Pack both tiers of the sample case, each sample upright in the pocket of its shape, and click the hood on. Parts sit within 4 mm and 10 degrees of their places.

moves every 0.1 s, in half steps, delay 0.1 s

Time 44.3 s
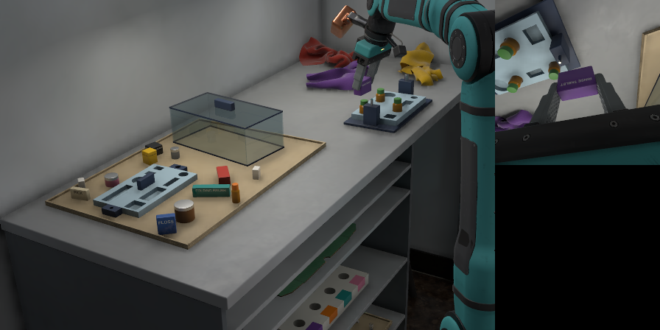C524 R575649712477595519436499424051

R647504611502486498500
R636508604500486498500
R623512591500488498500
R594514570500490500500
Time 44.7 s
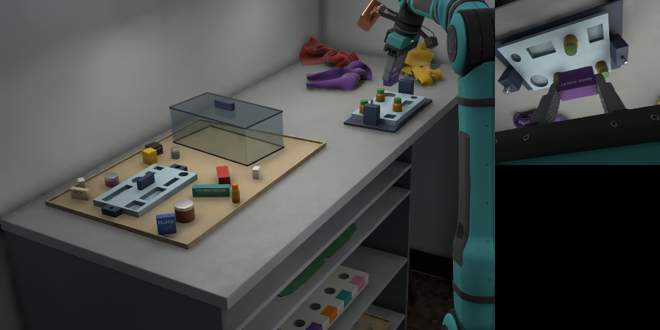C524 R596650728476596517441500419051

R566514547
R537510526
hold
R508500503
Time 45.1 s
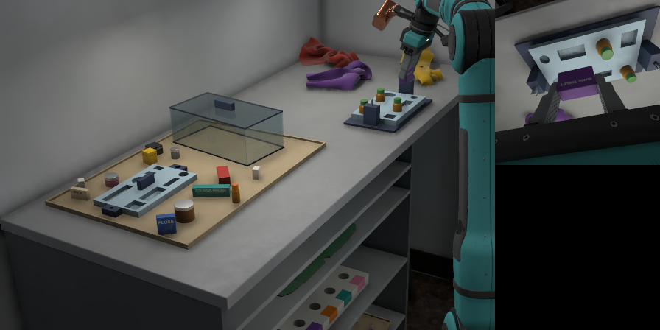C524 R604653734475595516443499418051

hold
hold
hold
R500510498
R500526498
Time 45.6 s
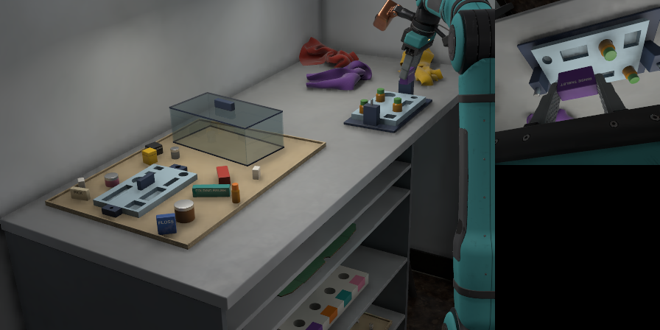C524 R604653735475596516443500418051

R500544498
R500556498
R502562496
R502564496
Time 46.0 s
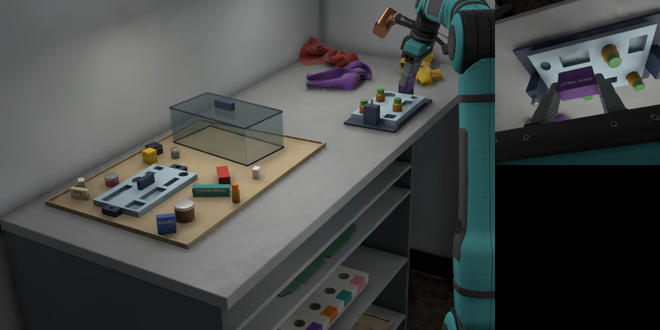C524 R604661735475596517443500418051

R502560496
R500550498
R500538498
R500528498
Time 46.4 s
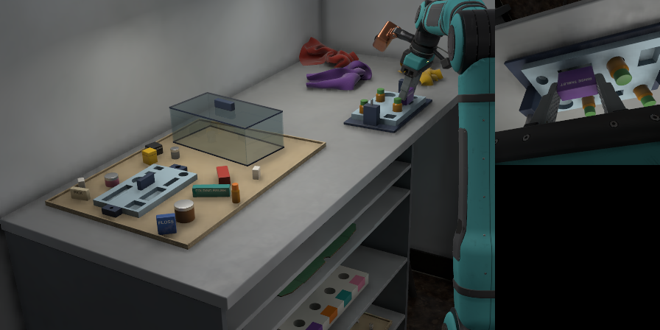C524 R604669735475596517443500418051

hold
R502508498
hold
hold
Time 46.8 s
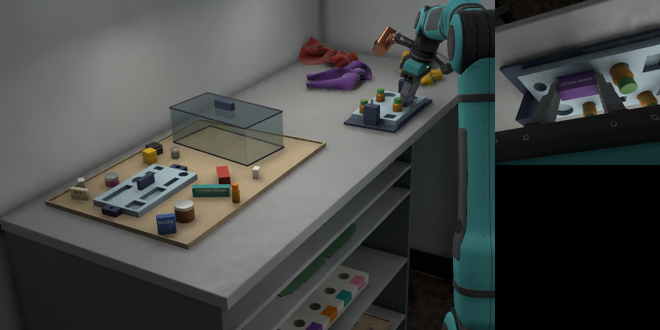C524 R604672735475596517443500418051

R500498498502500500510
R500498498500500500506
hold
R502496498500500500500
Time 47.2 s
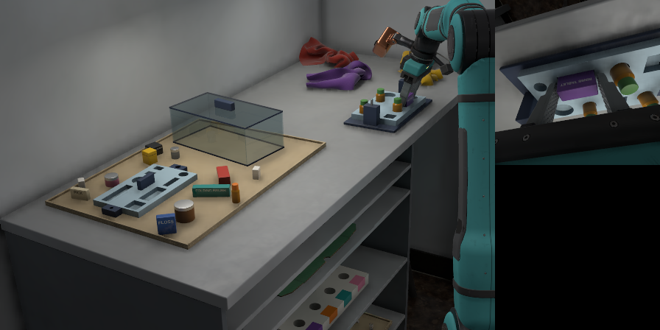C524 R604672735475596517443500418057

hold
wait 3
R500482496
R500466496
R500438496
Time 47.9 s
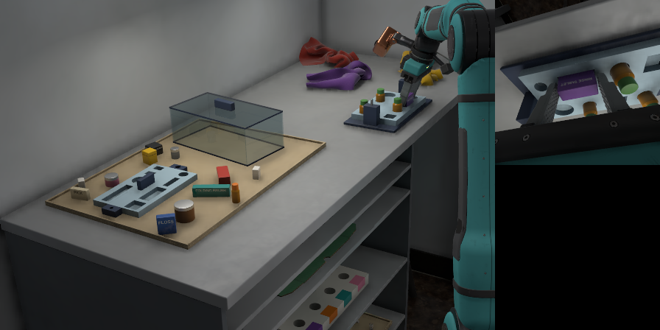C524 R604670735475595517443500418057

R497418494500500500480
R486418483
R470428465500500498500
R440448434498500496500
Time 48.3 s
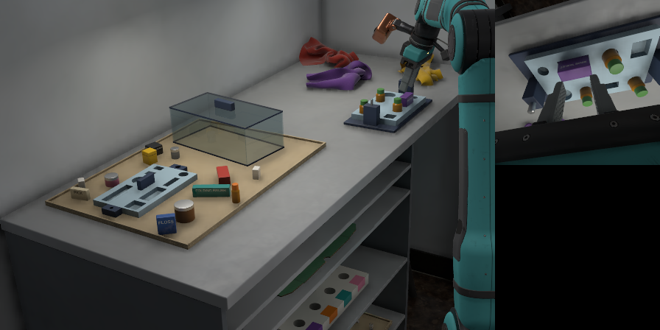C524 R603661734476596517443500418037

R415460405497500494500
R392470379495500492500
R381476364495500492500
R374482359495500492500
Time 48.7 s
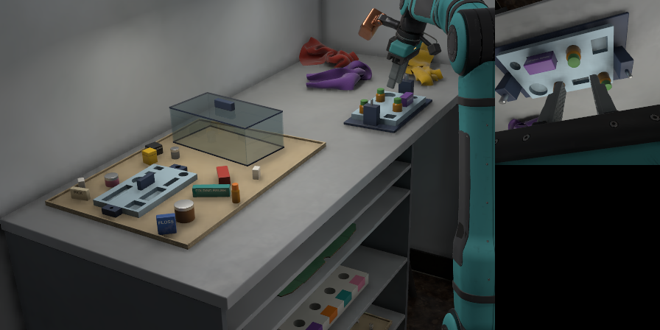C524 R589654718479597515443501418037

R372486357495500492500
R371490355493498493500
R370490355493500495500
R370492355493500495500
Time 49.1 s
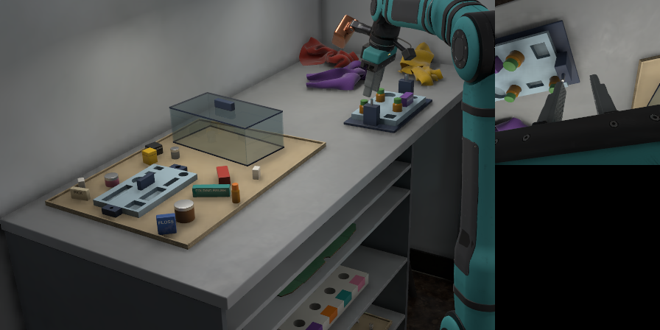C524 R572653700483598513443501418037

R370494355493500495500
R370496355493500493500
R370498355493500493500
R370500355495500492500
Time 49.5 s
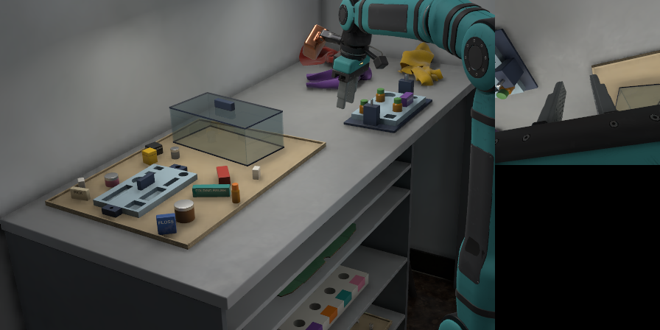C524 R552653679487599510443500418037

R370502355495500494500
R369504353495498494500
R369504353493498495500
R370506355493500493500
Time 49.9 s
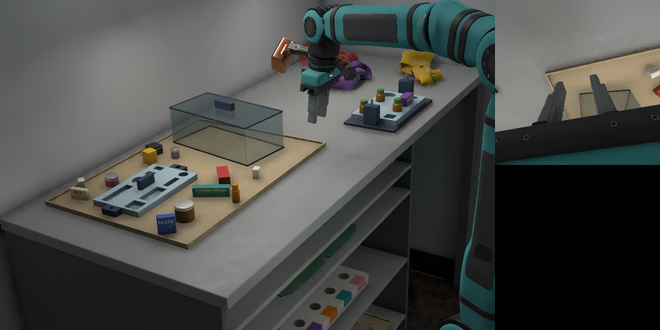C524 R530653655491599507444501417037

R368508356493500493500
R368512356493500493500
R368514356493500495500
R370520355493500495500
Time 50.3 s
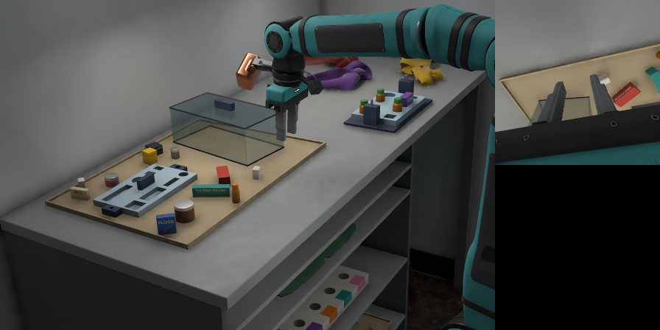C524 R511655634496600505444502417037

R372524359493500495500
R379532368493500495500
R393538383493500495500
R420540410
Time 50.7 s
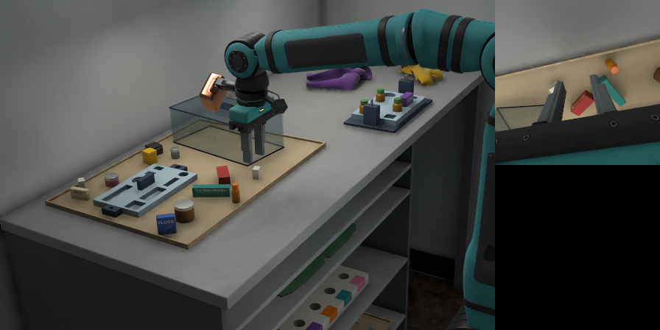C524 R492659614499600502444501417037

R447538439
R472528467
hold
R495506494498500500500
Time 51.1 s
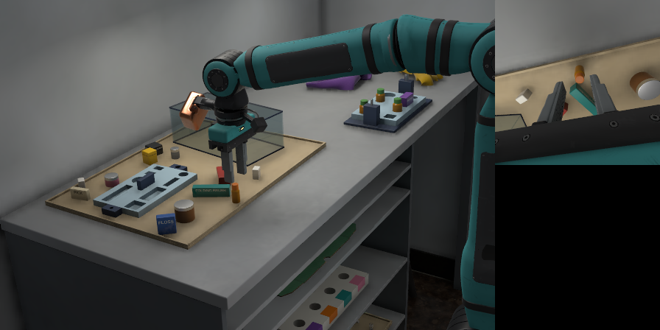C524 R485664607500600501444501417037

hold
hold
hold
hold
hold
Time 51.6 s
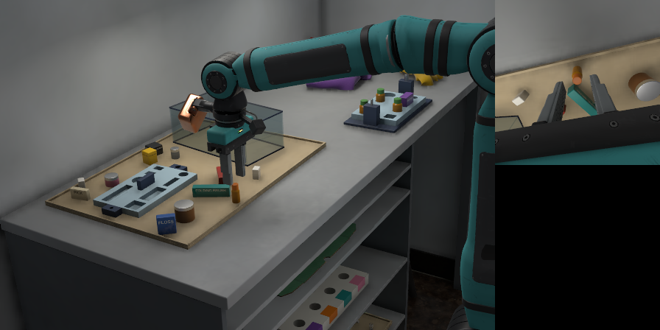C524 R485665607500600500444500417037

hold
R502498502
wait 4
R502516498
R502534498
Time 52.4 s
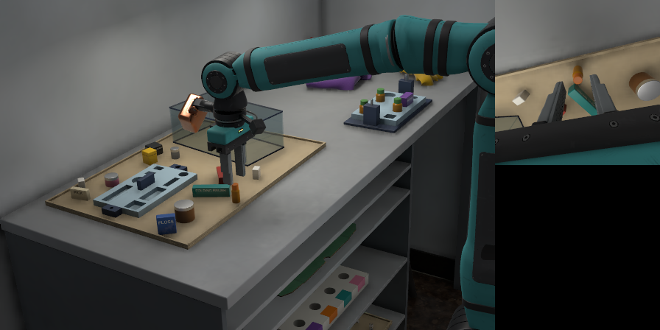C524 R485665607500600500444500417037

R502548498
R502550500
R502540500
R502528500
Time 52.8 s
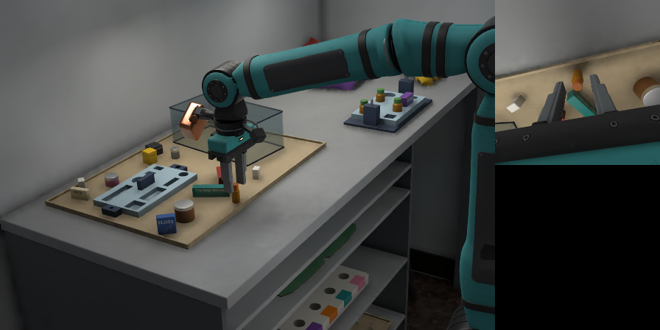C524 R485672607500600500444500417037

hold
R502506500
hold
R502500498500500500475
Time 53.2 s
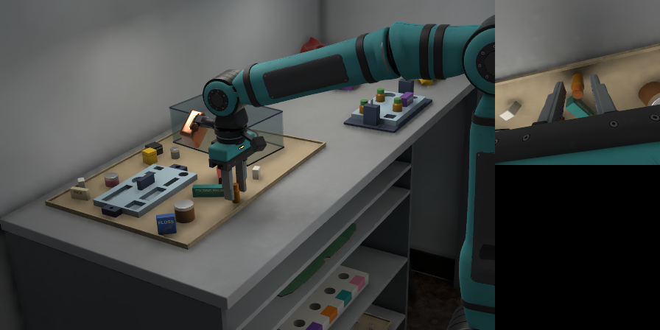C524 R485674607500600500444500417037

hold
hold
R502498500
hold
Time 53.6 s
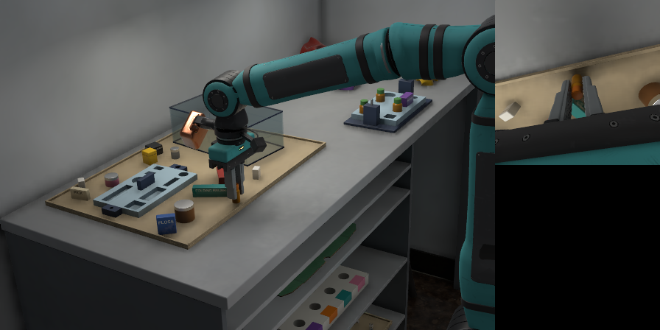C524 R485675607500600500444500417017

hold
R504484502
R509470507
R527446527
R548430549
R575424580
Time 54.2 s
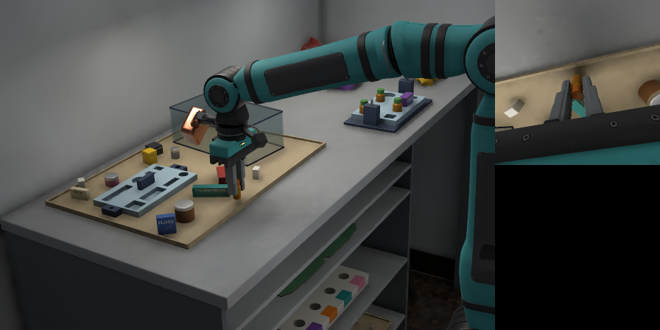C524 R486672608500600500444500417017

R596428604
R612438621
R621446630
R625456633
